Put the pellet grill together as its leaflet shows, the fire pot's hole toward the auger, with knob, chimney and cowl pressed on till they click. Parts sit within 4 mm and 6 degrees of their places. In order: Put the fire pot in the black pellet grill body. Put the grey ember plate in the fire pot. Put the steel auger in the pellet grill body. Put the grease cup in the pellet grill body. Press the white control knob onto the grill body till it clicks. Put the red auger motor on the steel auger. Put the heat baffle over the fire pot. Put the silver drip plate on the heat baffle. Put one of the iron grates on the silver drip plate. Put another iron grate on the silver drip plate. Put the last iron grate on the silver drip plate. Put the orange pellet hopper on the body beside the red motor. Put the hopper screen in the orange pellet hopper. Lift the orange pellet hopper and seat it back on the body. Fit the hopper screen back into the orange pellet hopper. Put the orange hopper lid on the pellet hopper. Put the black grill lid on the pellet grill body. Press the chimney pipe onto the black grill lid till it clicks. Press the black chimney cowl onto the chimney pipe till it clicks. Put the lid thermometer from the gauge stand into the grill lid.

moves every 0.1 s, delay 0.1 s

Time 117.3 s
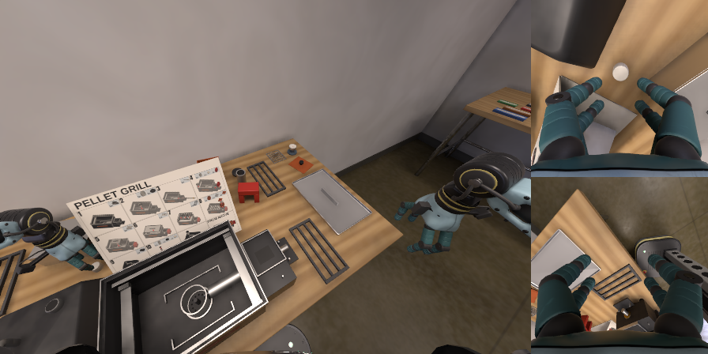C547 R595612309500600500487500401075t519455631i519545631m481545631r481455631e624567238 L357650309501600500414500552044t518530631i519470631m481470631r481531631e370554245 E500547

L500514500500499501500t500497499i500505499m500505499r500495499
L500522501t500501501i500499501m500499501r500501501
L500527501r500504501
L501527501
L500521500i500498500
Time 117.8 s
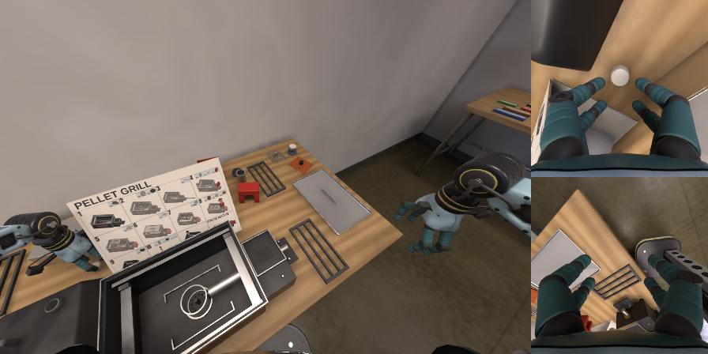C547 R595612309500600500487500401075t519455631i519545631m481545631r481455631e624567238 L357658310500600500414500551040t518529631i519473631m481473631r481528631e371558249 E500547

L500513499m500499500
L501507499
hold
hold
L500500499
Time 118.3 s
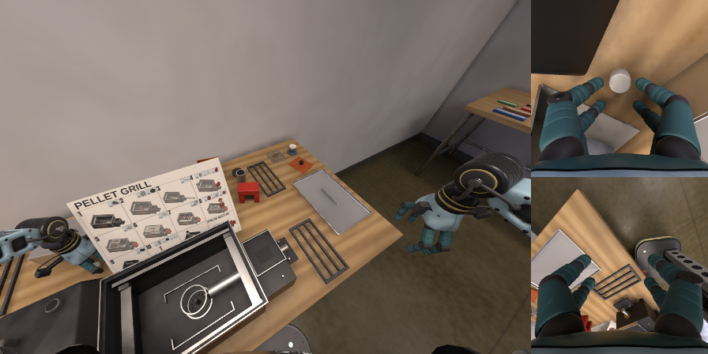C547 R595612309500600500487500401075t519455631i519545631m481545631r481455631e624567238 L357662310500600500414500551041t518529631i519472631m481472631r481528631e371560250 E500547

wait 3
Lt500493500i500506500m500505500r500494500
Lt500489500i500510500r500490500
Lt500494500i500505500m500505500r500495500
Lt500495500i500505500m500505500r500495500
Lt500499500i500501500m500505500r500497500
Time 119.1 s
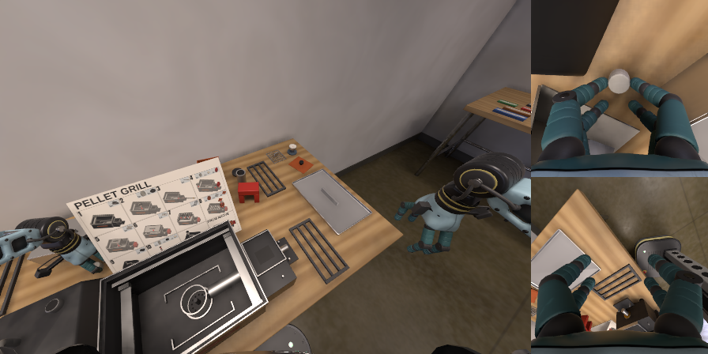C547 R595612309500600500487500401075t519455631i519545631m481545631r481455631e624567238 L357662310500600500414500551027t518521632i519478631m481477631r481521631e371560250 E500547

Lt500496499i500505499m500505499r500496499
Lt500489496i500516495m500514495r500486495
Lt500483493i500525490m500521491r500479491
Lt500486494i500522491m500516493r500484493
L500498499t500487496i500520493m500507498r500493498
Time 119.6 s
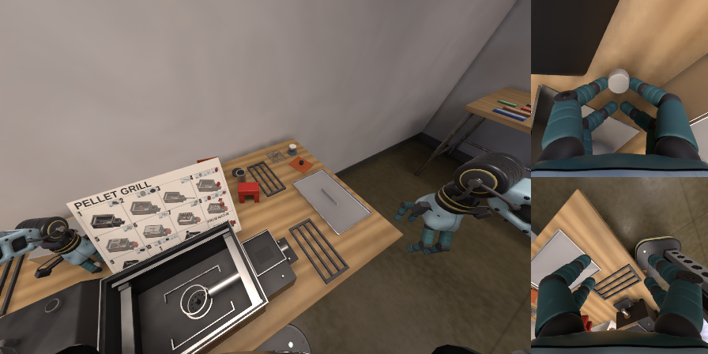C547 R595612309500600500487500401075t519455631i519545631m481545631r481455631e624567238 L357662310500600500414500551023t518518630i519479631m481493626r481506626e371560250 E500547

L500495499t500490497i500517494m500500501r500499500
L500485499t500491498i500515495m500498501r500501501
L501473499t500493498i500513496m500497501r500503501
L501454499t500494499i500510497m500495502r500505502
L501437499t500495499i500508498m500494502r500506502
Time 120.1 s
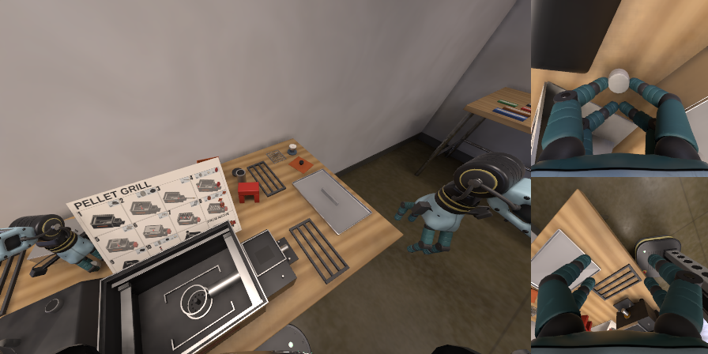C547 R595612309500600500487500401075t519455631i519545631m481545631r481455631e624567238 L357657310500600500414500551024t518519631i519479631m481491628r481507627e371558249 E500547

L500422500i500507498m500494502r500506502
L500413500t500496499i500506499r500505502e499474471
L501408500m500497501e501479473
L504408499500501499500i500507498m500499500r500501500
L512416499500504499500t500495499i500508498
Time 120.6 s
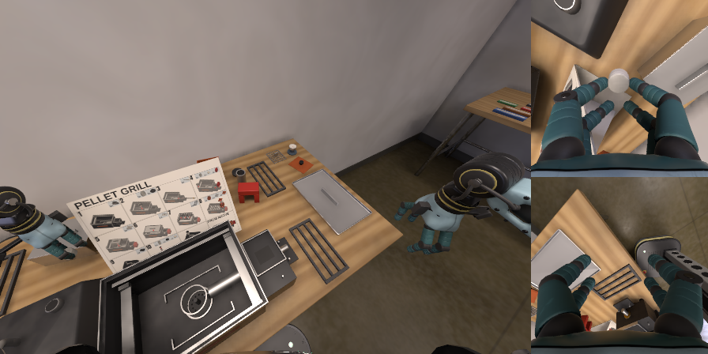C547 R595612309500600500487500401075t519455631i519545631m481545631r481455631e624567238 L357624310499600501414499551025t518519631i519478632m481484630r481514630e370547237 E500547

L523428500500507499500
L542447502499513500500i500509498m500501500r500499500
L559466504499519500500i500508498
L575482505499524500500
L585493506499527499500i500507498m500499500r500501500
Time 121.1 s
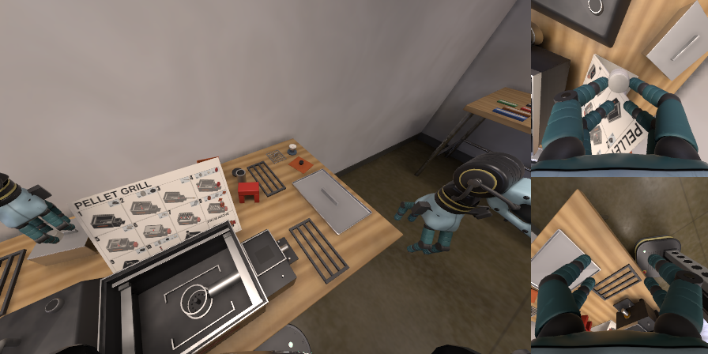C547 R595612309500600500487500401075t519455631i519545631m481545631r481455631e624567238 L373604311499600501424499565024t518519632i519478632m481485630r481514629e370545234 E500547

L592499506499529499500t501496499i500506499m500498501r500502501
L595501506500530499500t501497499i500505499m500497501r500503501
L596503506500530499500t500497499
L595503505500530499500i500505498m500498500r500502500
L595503502500530498500m500498500
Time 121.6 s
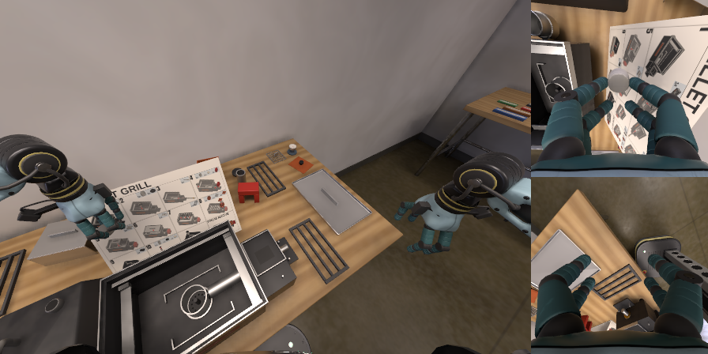C547 R595612309500600500487500401075t519455631i519545631m481545631r481455631e623567238 L407604314499600501453499588025t519519632i519478632m481482631r481516630e370551247 E500547

L595502498500529498500i500506498m500500499e515529564
L594502491500528499500t500495498i500509497m500503499r500497499e521530565
L593502484500527499500t500493498i500512496m500507498r500494498e527527566
L592502478500526499500t500492498i500514496m500508498r500492498
L592502474500525499500t500491498i500515496m500507498r500493498
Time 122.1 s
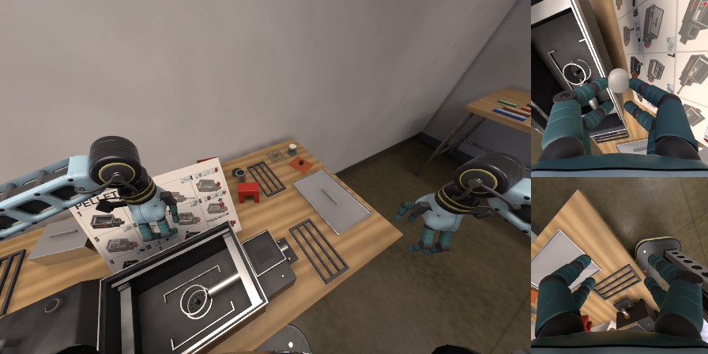C547 R595612309500600500487500401075t519455631i519545631m481545631r481455631e623567238 L442606310499600500488499599024t518519631i519479631m481487629r481512629e378562271 E500547

L591501472500524499500t500492497i500513496m500503499r500496499e556516570
L591501471500524499500t500493498i500510497m500499500r500501500e564503569
L590502470500524499500t500495498i500508497m500496501r500504501e571496564
L590502470500524499500t500496499i500507498m500494502r500506502e578487559
L590502470500524499500t500497499i500506498m500494502r500505502e584484551
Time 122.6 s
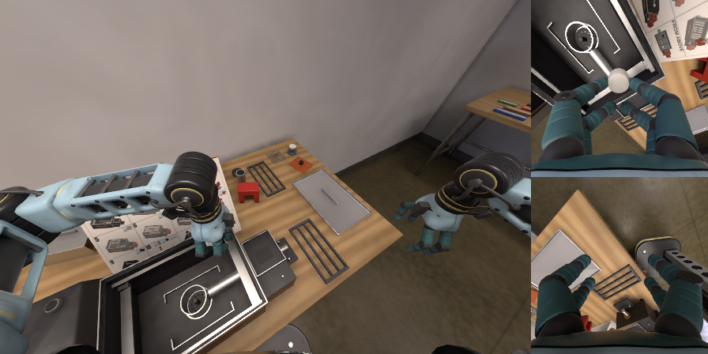C547 R595612309500600500487500401075t519455631i519545631m481545631r481455631e623567238 L477606300499600501519500598024t518519631i519478631m481487629r481512629e402565296 E500547

L589503470500524499500t500496499i500507498m500497501r500503501
L583509472500522499500t500495499i500509498m500501500r500499500
L575517474500520499500t500494498i500510497m500503499r500497499
L559532479500516499500t500493498i500511497
L543545485500512498500t500494498i500510497
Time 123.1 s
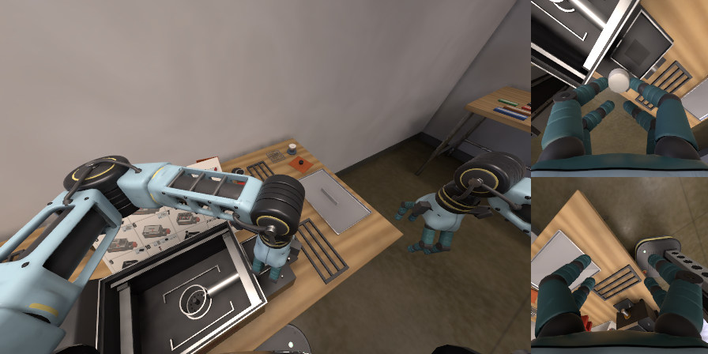C547 R595612308500600500487500401075t519455631i519545631m481545631r481455631e623567238 L507610290499600500546500589024t518519631i519479631m481486629r481512629e433563307 E500547

L526553490i500509498m500499500r500501500
L513553495t500495499i500508498
L505542497
L501528499
L499515499
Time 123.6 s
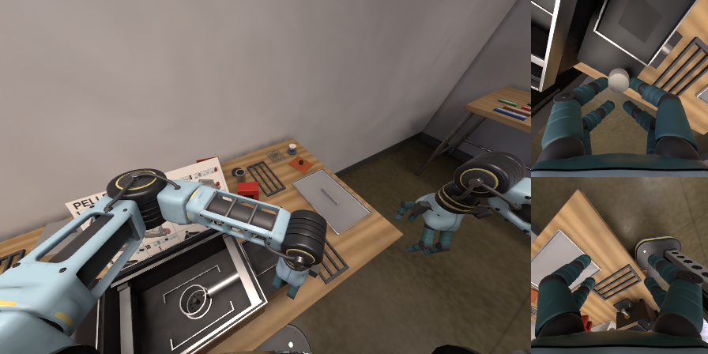C547 R595612309500600500487500401075t519455631i519545631m481545631r481455631e623567238 L514627287500600500551500586024t518519632i519478631m481485629r481513629e440569306 E500547

hold
Lt500496499i500508498m500499501r500501501
Li500507498
hold
Lm500499500r500501500
Lt500497499i501506498m500498500r500502500
Li500505499
hold
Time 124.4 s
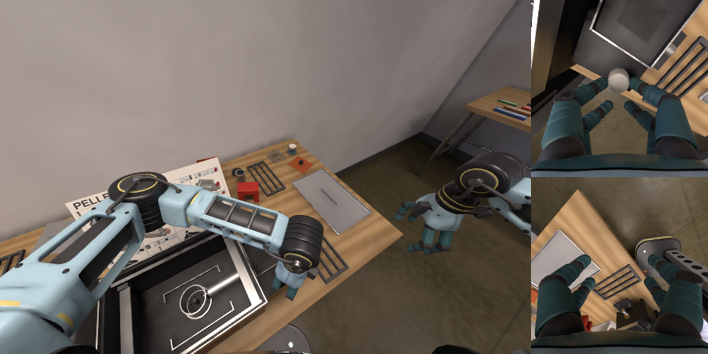C547 R595612309500600500487500401075t519455631i519545631m481545631r481455631e623567238 L514630287500600500551500586025t518519632i519478631m481483630r481515630e439571306 E500547

Lt500495499i500508498m500502500r500498500
Lt500493498i500511497m500505499r500495499
Li500512496r500495498
L499500499t500494498i501510497m500502499r500498499
L498500499t500496499i501508498m500499500r500501500
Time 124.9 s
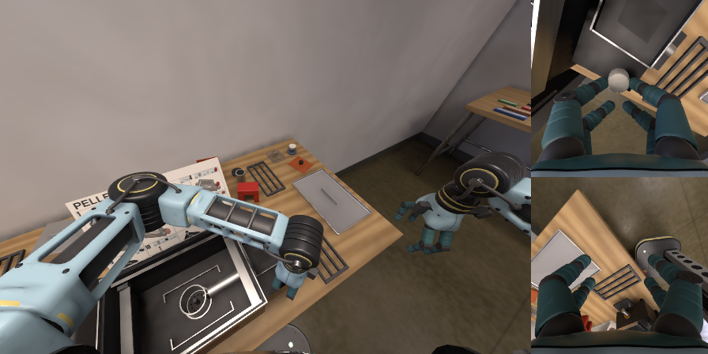C547 R595612309500600500487500401075t519455631i519545631m481545631r481455631e623567238 L514630287500600500551500586024t518519631i519479631m481487629r481512629e439571306 E500547

Li501506498m500497501r500503501
Lt500497499i501505499m500496501r500504501
Li501505499
Li501505499
Lt500495499i501508498m500501500r500499500
Lt500494498i501511497m500504499r500496499
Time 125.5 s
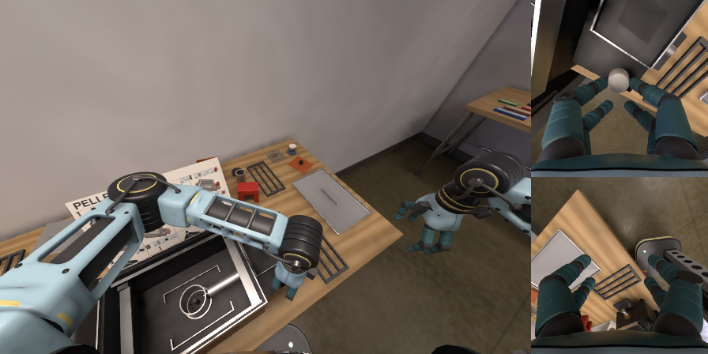C547 R595612309500600500487500401075t519455631i519545631m481545631r481455631e623567238 L513630287500600500551500586024t518519631i519478631m481483630r481515630e439571306 E500547

L499500499500500501500t500493498i501512496m500505498
L500502499501500502500t500494498i501510497m500503499
L501503499501500503500t500495499m500501500r500500499
L501505499t500496499i501508498m500498501r500502501
L500506499i501507498m500497501r500503501
L499506499t500496499i501506498m500497501r500503501
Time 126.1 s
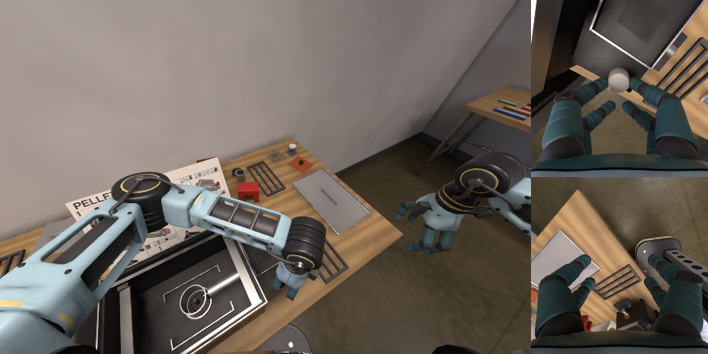C547 R595612309500600500487500401075t519455631i519545631m481545631r481455631e623567238 L514631287498600501551500586024t518519632i519479631m481486629r481513629e441571306 E500547

L499506499t500497499i501506499m500497501
L499506499i501506499
L499506499t500496499i501507498m500499500
L499507499t500495499i501508498m500501500r500499500
L499507499i501509497m500502499
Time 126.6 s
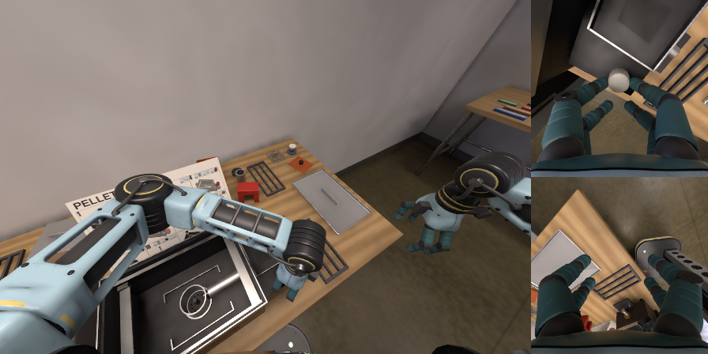C547 R595612309500600500487500401075t519455631i519545631m481545631r481455631e623567238 L514633287497600501551500586025t518520632i519479631m481483630r481515630e441572305 E500547

L499507499t500494498i501509497r500498499
L499505499i501508498r500499500
Lt500495499i501507498m500499500r500501500
Lt500495499i501509498m500501500r500499500
Lt500493498i501511497m500503499r500497499
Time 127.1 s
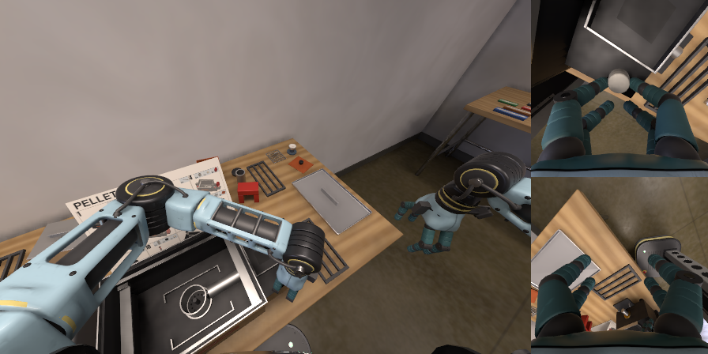C547 R595612309500600500487500401075t519455631i519545631m481545631r481455631e623567238 L514635288497600501551500586024t518519631i519479631m481485629r481513629e441573305 E500547

Li501511497
Li501511497
Lt500494498i501510497r500499500
Lt500488496i501520493m500509496r500491496
L499503499t500479492i501532485m500521490r500479489
L499504499t500473487i501540477m500527483r500473482
L499505499t500474487i501539477m500522486r500479486
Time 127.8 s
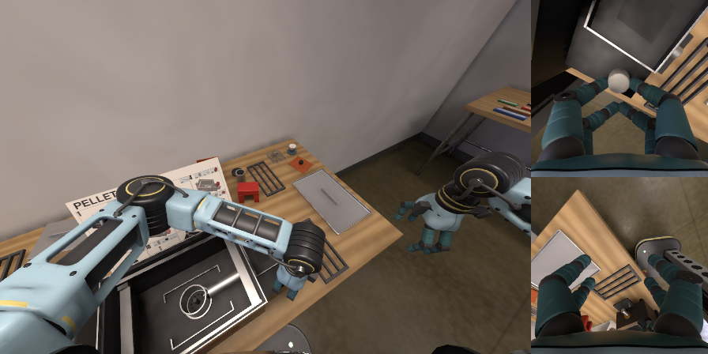C547 R595612309500600500487500401075t519455631i519545631m481545631r481455631e623567238 L514635288497600501551500586022t518518631i519480631m481494626r481504626e441573305 E500547

L498507499t500476489i501537479m500520488r500481488
L498508499i501537480m500519489
L498509499t500477490i501537480
L498510499
L498511499t500476488
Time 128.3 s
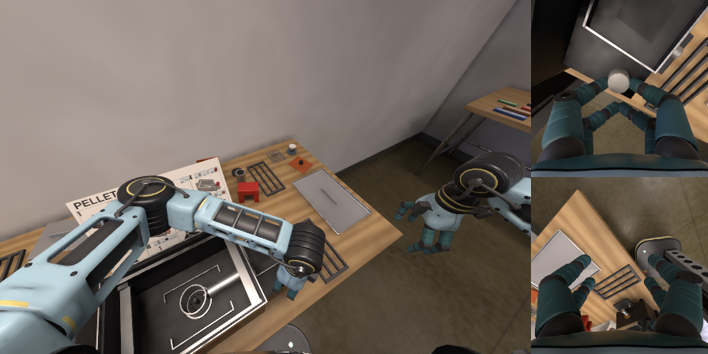C547 R595612309500600500487500401075t519455631i519545631m481545631r481455631e623567238 L514636288497600502551500586022t518518630i519480631m481494626r481504626e442573305 E500547

L499500500500500500500
L499499500
hold
hold
hold
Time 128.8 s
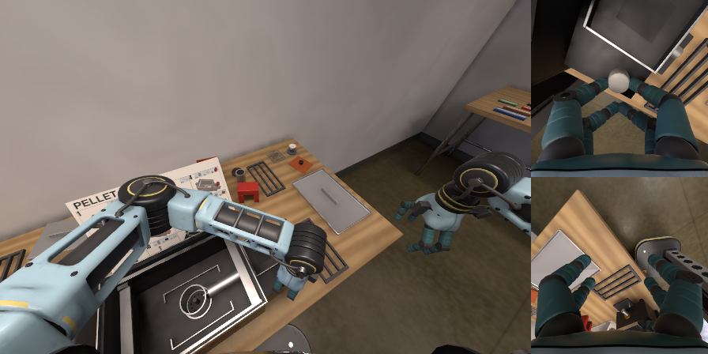C547 R595612309500600500487500401075t519455631i519545631m481545631r481455631e623567238 L514635288496600502551500586022t518518630i519480630m481494626r481504626e442573305 E500547

hold
L498500499t500474488i500538478m500521486r500479486
L498500498500500499500t500473487i500540477m500522485r500478485
L498499498m500523485
L498498498
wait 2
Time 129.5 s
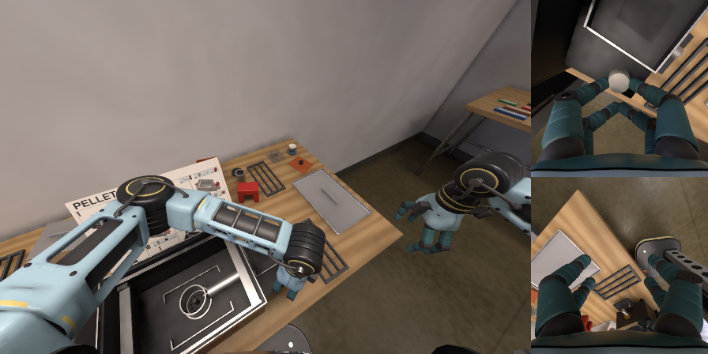C547 R595612308500600500487500401075t519455631i519545631m481545631r481455631e623567238 L514635287497600501551500586021t518518630i519481630m481494626r481504626e441573305 E500547

Lt500479491i500531484m500517489r500483489
Lt500492498i500511497m500506497r500494497
Lt500501500i500499500m500499500r500501500
Lt500503500i500497500m500497500r500503500
Lt500504499i500495499m500496500r500505500
Lt500509500i500490500m500485503r500516503
Lt500509500i500494500m500483504r500518504
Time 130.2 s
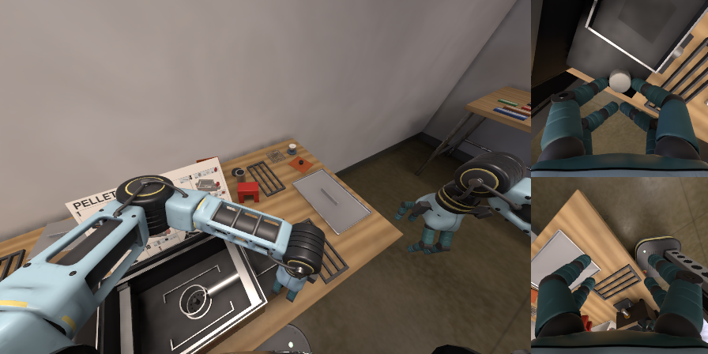C547 R595612309500600500487500401075t519455631i519545631m481545631r481455631e623567238 L514635287497600502551500586033t518525630i519475630m481488627r481511627e441573305 E500547

Lt500504501m500485504r500515504
Lm500491502r500510502
Lm500495501
hold
L499498499m500498500
L499495499
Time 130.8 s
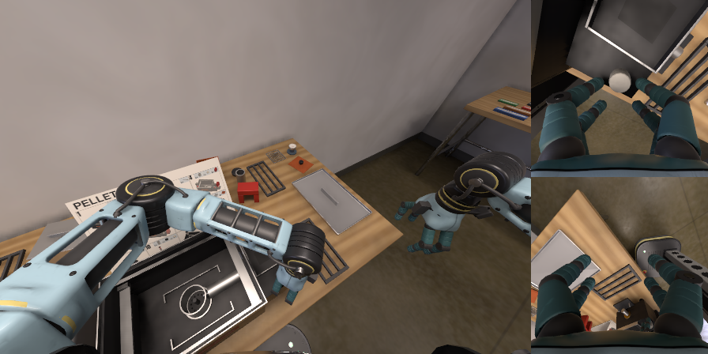C547 R595612309500600500487500401075t519455631i519545631m481545631r481455631e623567238 L514635287497600502551500586041t518529631i519472631m481473631r481527631e441573305 E500547

L499485499
L499474500
L499463500
L499457499
L499463499
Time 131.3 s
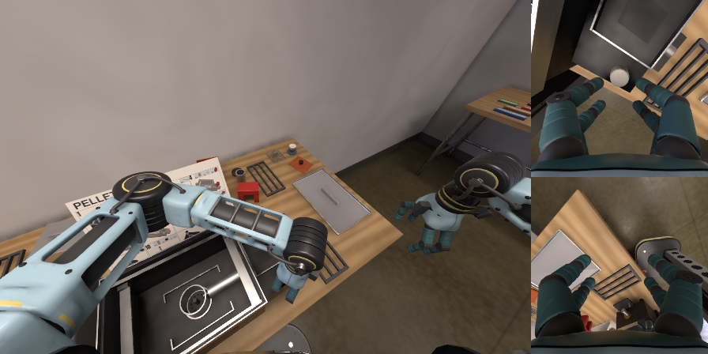C547 R595612309500600500487500401075t519455631i519545631m481545631r481455631e623567238 L514627287498600502551500586041t518529631i519472631m481472631r481528631e441569306 E500547

L499474499
L499485499
hold
hold
hold
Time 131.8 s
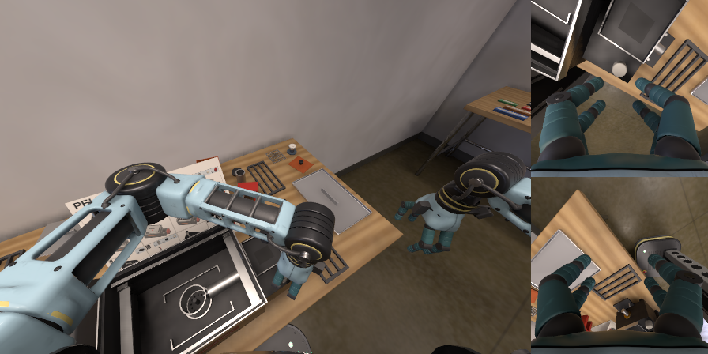C547 R595612309500600500487500401075t519455631i519545631m481545631r481455631e623567238 L514619287497600502551500586041t518529631i519472631m481472631r481528631e441566307 E500547

hold
B501499500
B504493500
B511481500
B520467500
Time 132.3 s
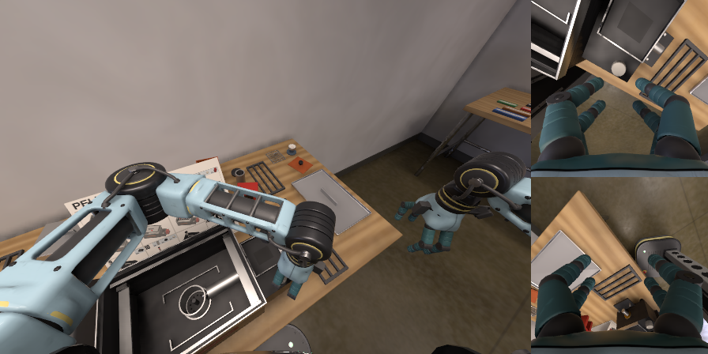C547 R596611309500600500487500401075t519455631i519545631m481545631r481455631e625567239 L514618288498600502551500586041t518529631i519472631m481472631r481528631e443566308 E500547

B526456500
B530450500
B530450499
B527455499
B522464500
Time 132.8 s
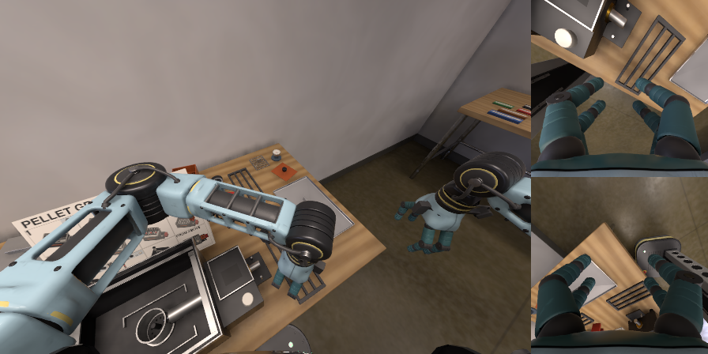C547 R594612308499600500487500401075t519455631i519545631m481545631r481455631e621567237 L513619287497600501551501586041t518529631i519472631m481472631r481528631e440566306 E500547

B515476500
hold
hold
hold
hold
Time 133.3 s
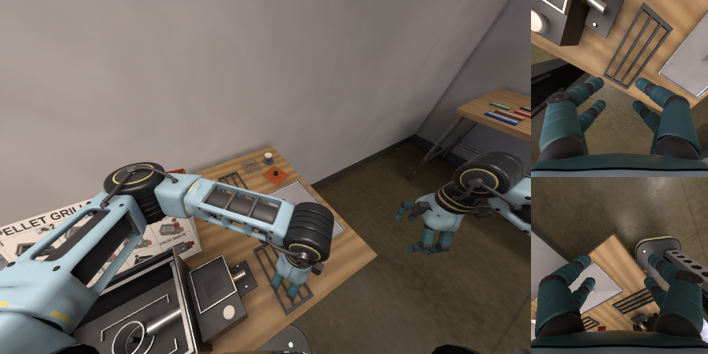C547 R594611308500600500487500401075t519455631i519545631m481545631r481455631e623567238 L513618287498600502551500586041t518529631i519472631m481472631r481528631e441566307 E500547

hold
hold
hold
hold
Lt500501500i500499500m500499500r500502500
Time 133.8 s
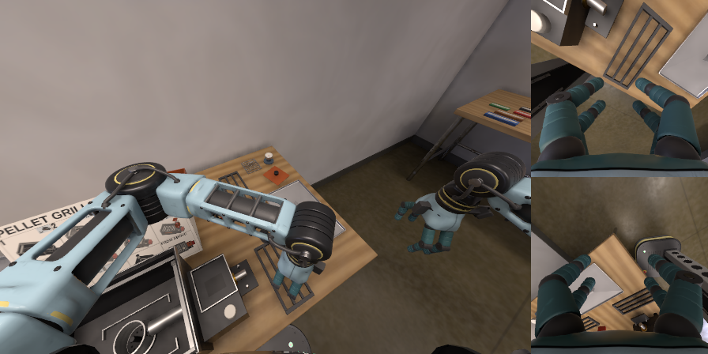C547 R595612308499600500487500401075t519455631i519545631m481545631r481455631e623567238 L513619287497600502551500586041t518529631i519472631m481472631r481528631e441566307 E500547

L497500501500501500500t500513500i500487500m500487500r500514500
L495501505500502500500t500525500i500475500m500475500r500526500
L486503514500506500500t500528500i500470500m500470500r500530500
L475505524500510500500t500520499
L461507537500515499500
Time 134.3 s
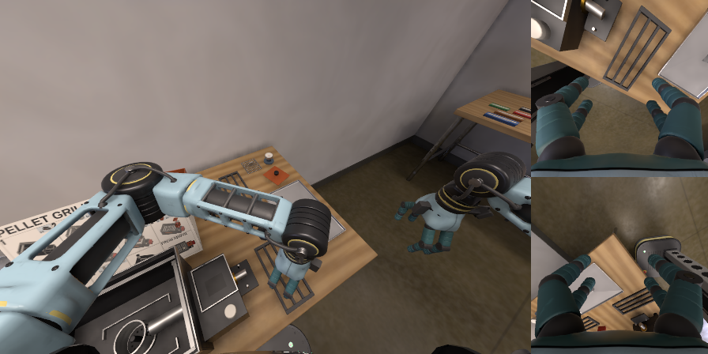C547 R595612309499600500487500401075t519455631i519545631m481545631r481455631e623567238 L511619290497600502554500584092t518555632i519447632m481447632r481553632e439566307 E500547

L451510548500520499500
L443511556500523499500i500498500
L440512560500525500500
L438513561500526500500
L437513562500526500500
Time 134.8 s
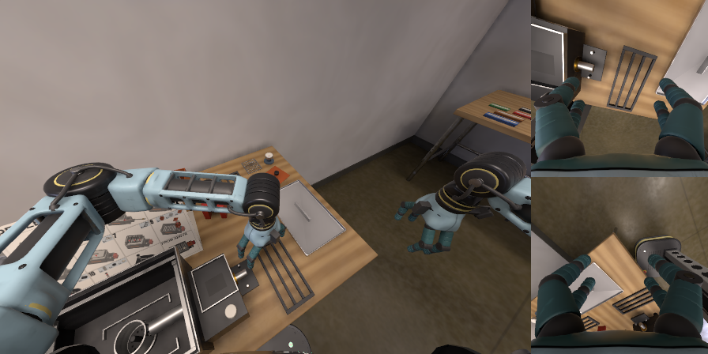C547 R595612308499600500487500401075t519455631i519545631m481545631r481455631e623567238 L492624311499600501576500565106t518561631i519439631m481440631r481560631e416564304 E500547

L437513562500526500500
L437512563500526500500
L437513563500526500500
L436513563500526500500
L437513562500526499500
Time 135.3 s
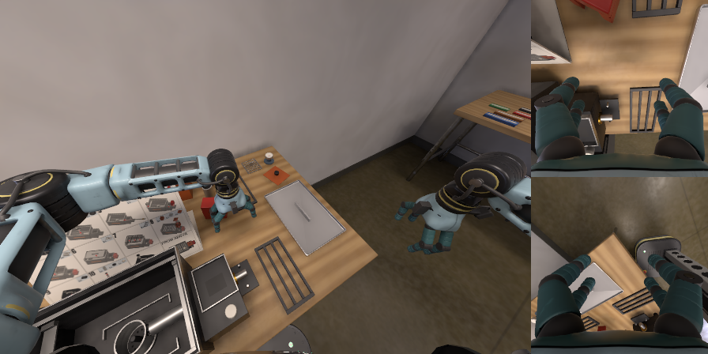C547 R595612308500600500487500401075t519455631i519545631m481545631r481455631e623567238 L469629336500600500594500535106t518561631i519439631m481440631r481561631e403562298 E500547

L439512560500525499500
L446510553500523500500
L455509544501519500500
L468506531501513500500
L480504519501508500500
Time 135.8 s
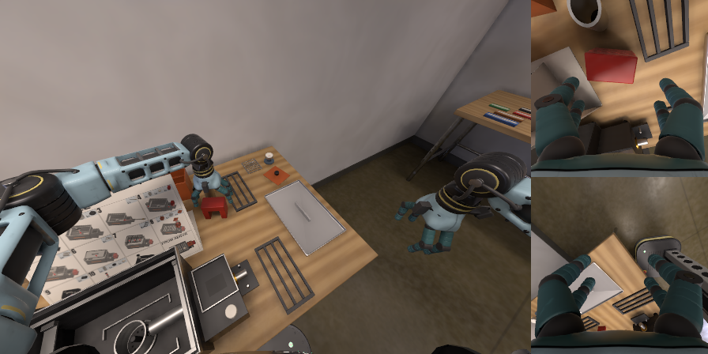C547 R595612308500600500487500401075t519455631i519545631m481545631r481455631e623567238 L450633355501600499600499508106t518561631i519439631m481440631r481561631e402563297 E500547

hold
hold
hold
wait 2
L500502500t501497501i500504501m500504501r500496501
L500506500501501500500t501491502i500513503m500513503r500487503
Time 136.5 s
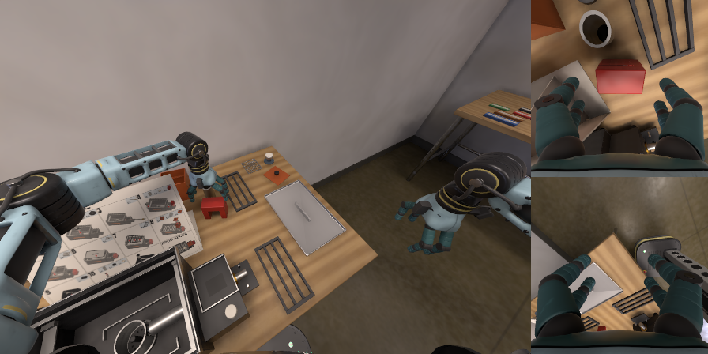C547 R595612308500600500487500401075t519455631i519545631m481545631r481455631e623567238 L447633358500600499600500504106t518561631i519439631m481440631r481561631e402563297 E500547

L500516500t500496501i500505501m500505501r500495501
L500526500501501501500t500491501i500513502m500513502r500486502
L500532500t500500499i500500499m500500499r500499500
L500533500t500504499i500495498m500494498r500506498
L500526500
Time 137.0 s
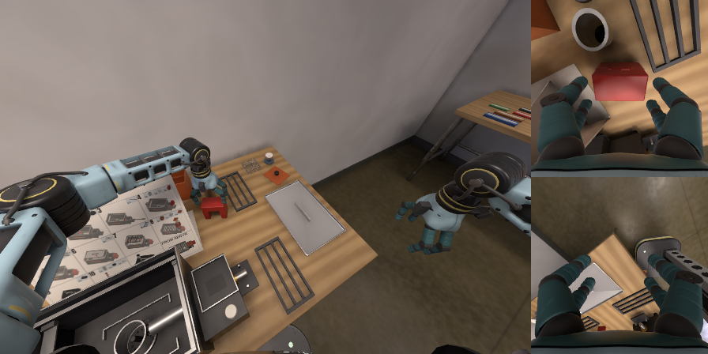C547 R595612308500600500487500401075t519455631i519545631m481545631r481455631e623567238 L447641359500600500600500503087t519553632i519449633m481450633r481549633e405567298 E500547

L499517499
L499508499
hold
hold
hold
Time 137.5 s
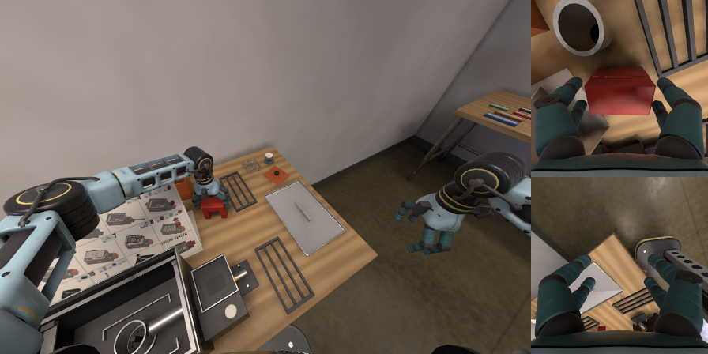C547 R595612308500600500487500401075t519455631i519545631m481545631r481455631e623567238 L447647359499600500600501503098t519558631i519443631m481443631r481557631e406569298 E500547

hold
Lt500496500i500505500m500505500r500495500
hold
Lt500496500i500505500m500505500r500495500
Lt500496500i500505500m500505500r500495500
Li500505500m500505500r500495500
Lt500496500i500505500m500505500r500499500
Lt500501500i500501500m500501500r500499500
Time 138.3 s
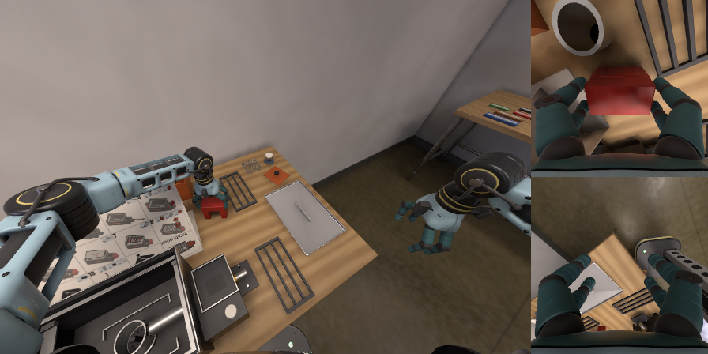C547 R595612308500600500487500401075t519455631i519545631m481545631r481455631e623567238 L447647359499600500600500503083t519550631i519451631m481451631r481550631e406569298 E500547

Lt500494500i500511501m500510501r500488501
Lt500487500i500521500m500520500r500477500
Lt500482500i500529499m500528499r500470499
hold
L499498499
L500492499i500528498
L500483498
L503470494501503499500
L507458486501506499500
L514450474500513500500
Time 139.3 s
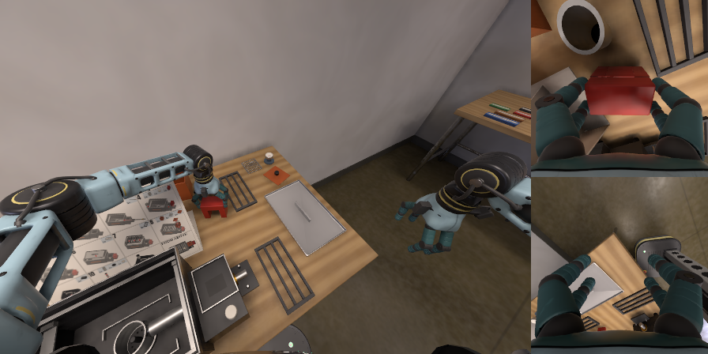C547 R595612308500600500487500401075t519455631i519545631m481545631r481455631e623567237 L448642358500600501600500502082t519549631i519451631m481451631r481550631e404566297 E500547

L522450460500520500500
L529453448499526500500
L535459438499531500500e485482492
L538463432499534500500e490484495
L539466429499536500500e495485498
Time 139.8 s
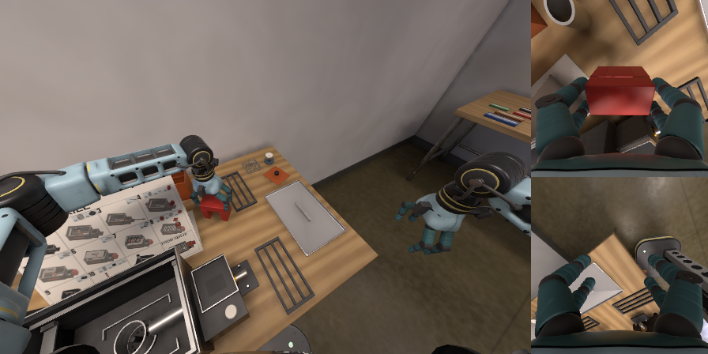C547 R595612308500600500487500401075t519455631i519545631m481545631r481455631e623567237 L457625342500600501597500474082t519549631i519451631m481451631r481550631e397559294 E500547

L540466428499536500500
L540467428499536500500
L539468428499536500500
L539470429499536500500
L536480434499533500500
